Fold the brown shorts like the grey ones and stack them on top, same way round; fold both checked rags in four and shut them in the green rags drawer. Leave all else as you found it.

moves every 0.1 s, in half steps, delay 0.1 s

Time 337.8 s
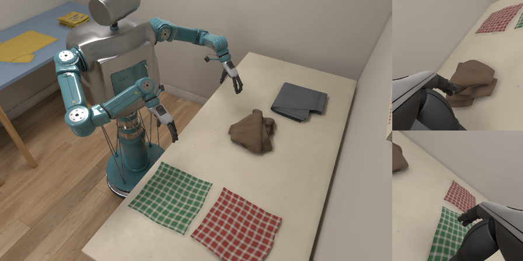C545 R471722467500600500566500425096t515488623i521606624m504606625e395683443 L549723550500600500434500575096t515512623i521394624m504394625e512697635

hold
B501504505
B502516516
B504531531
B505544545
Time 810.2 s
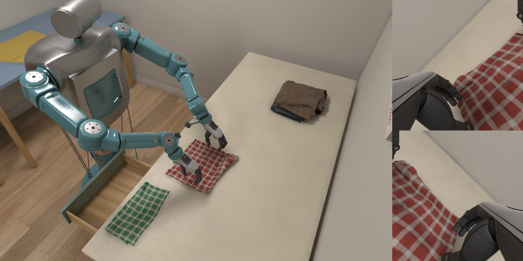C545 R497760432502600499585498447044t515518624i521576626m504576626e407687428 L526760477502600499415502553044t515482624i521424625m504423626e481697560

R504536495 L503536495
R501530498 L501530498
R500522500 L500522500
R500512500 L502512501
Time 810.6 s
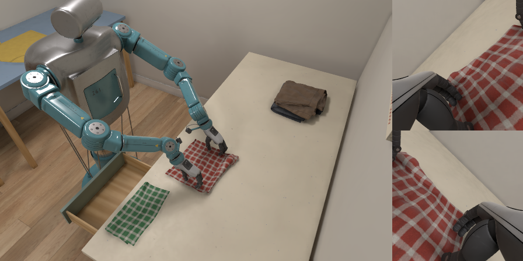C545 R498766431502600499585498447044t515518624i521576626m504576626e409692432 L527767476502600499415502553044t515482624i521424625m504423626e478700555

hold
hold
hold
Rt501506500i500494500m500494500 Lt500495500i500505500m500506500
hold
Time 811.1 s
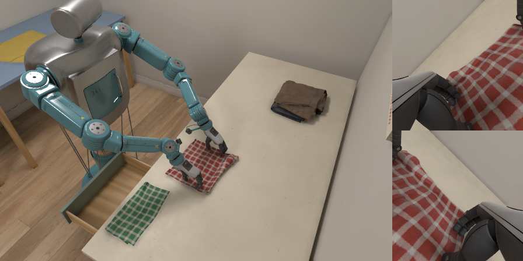C545 R498767431502600499585498447042t515518624i521575626m504575626e409692433 L527767476502600499415502553043t515483624i521424625m504425626e478700555

Ri500494500m500494500 Li500505500m500506500
Rt500505500i500494500m500494500 Lt500495500i500505500m500506500
Rt500504500i500494500m500494500 Lt500495500i500505500m500506500
Rt500504500i500494500m500494500 Li500505500m500506500
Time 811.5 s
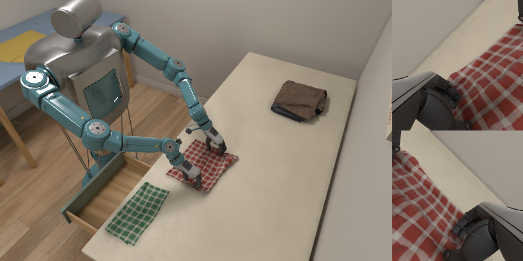C545 R498767431502600499585498447030t515523624i521568626m504568626e409692433 L527767476502600499415502553033t515479625i521430625m504432626e478700555

Rt500505500i500494500m500494500 Lt500495500i500505500m500506500
Rt500505500i500494500m500494500 Lt500494500i500505500m500506500
Rt500505500i500494500m500494500 Li500505500m500506500
Rt500505500i500494500m500494500 Lt501494500i500505500m500506500
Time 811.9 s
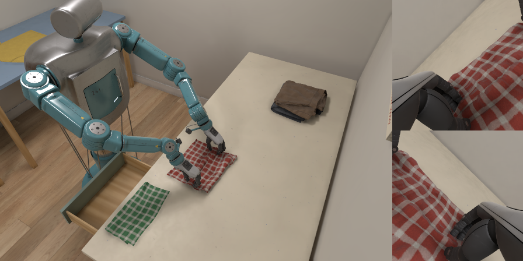C545 R498767431502600499585498447018t515528625i521561626m504561626e409692433 L527767476502600499415502553022t514475625i521437625m504439626e478700555

Rt500505500i500493500m500494500 Lt501494500i500505500m500506500
Rt500505500i500493500m500494500 Lt501493500i500505500m500506500
Rt500505500i500493499m500494499 Lt500493500i500505500m500506500
Rt500506500i500492498m500494499 Lt500493500i500505500m500506500
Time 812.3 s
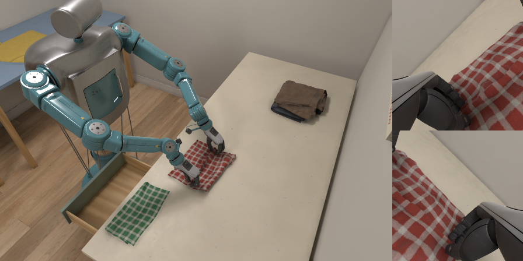C545 R498767431502600499585498447004t515533625i521552626m504553626e409692433 L527767476502600499415502553008t515468625i521443626m504447626e478700555

Rt500507499m500494499 L499506502t500493500i500506500m500506500
Rt500504499i500498499m500496499 Lt500493499i500506499m500505499
Rt501515495i499491496m500495497 Lt500493499i500506499
Rt503526490i498484493m500492495 Lt500496499i500504499
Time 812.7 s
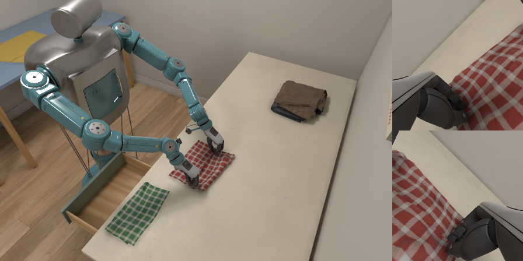C545 R498767431502600499585498447000t515535625i522550625m504550626e409692433 L527767476502600499415502553000t515464625i521447626m503452626e478700555

Rt504534484i497478489m501489493 Lt501485495i499510496m501506497
Rm501489494 Lt503473489i498518492m501510495
Lt504466484i498522489m502512493
hold
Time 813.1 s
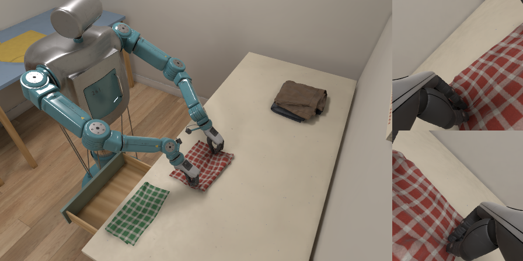C545 R498767431502600499585498447000t515536625i521549625m503549625e409692433 L527767476502600499415502553000t515462625i522449625m502453625e478700555

hold
hold
hold
hold
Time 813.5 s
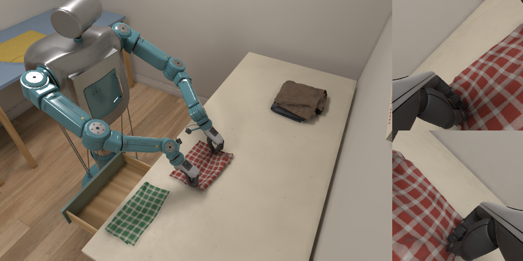C545 R498767431502600499585498447000t514536625i521549625m503548624e409692433 L527767476502600499415502553000t514462625i521449625m502453625e478700555

hold
hold
Rt505533485
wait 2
R496492498i497478489 L498494504e508492506
R494480499e496482480 L497482507
R490462502 L493464510
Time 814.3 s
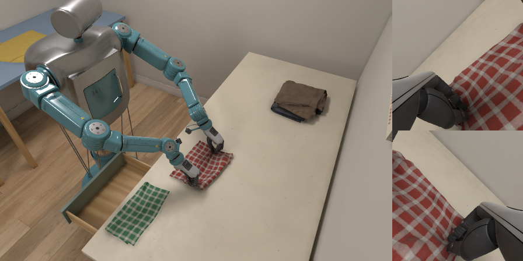C545 R497766431502600499585498447000t514537625i521549625m503548625e408692432 L526767476502600499415502553000t514462625i521449625m502453625e478700556

R487450505t505533485 L488450512
R483448508498500499500m502490495 L485446513498500499500
R481448509 L483448512499500497500
R480448510498500499500 L481450513
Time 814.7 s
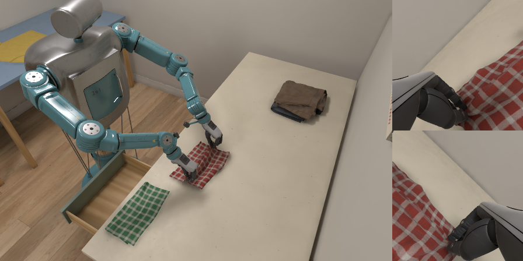C545 R495757432503600498585497447000t513537625i522549625m502548625e406687426 L524757479502600498415503553000t514462625i521449625m502453625e481697562

R479448512499500497500t505534484e485470471 L478448514499500497500
R476450513499500497500e484470473 L477450516
R473454516e484476477 L475454517498500499500
R472456518498500499500e483478479 L472456518498500499500
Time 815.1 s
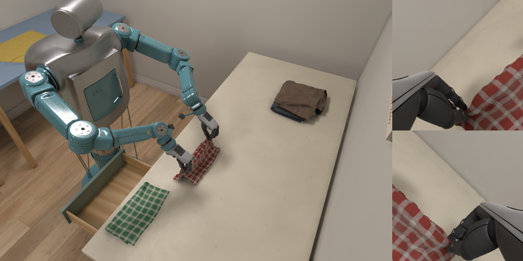C545 R490746435505600497584495447000t514537625i522549625m502548625e402681419 L520746482504600497415505553000t514462625i521449625m502453625e484694568

R469460519499500497500e483478479 L468460521499500497500
R466462522499500497500 L466462522499500497500
R463466523498500499500 L465464523499500497500
R460470524498500499500 L462470524e505486527
